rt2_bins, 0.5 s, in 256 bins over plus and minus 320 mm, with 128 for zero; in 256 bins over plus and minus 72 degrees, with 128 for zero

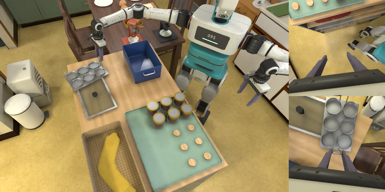R 491 -657 106, 14 -4 -99, -32 -95 0, 41. L 322 330 178, 0 0 -100, -64 -77 0, 84. Base. Camera 1158 180 1068, -48 -32 -82, -55 83 0

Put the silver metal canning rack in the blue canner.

0 109 139 129 128 129 116 190 128 128 128 128 128 128 88 128 128 128
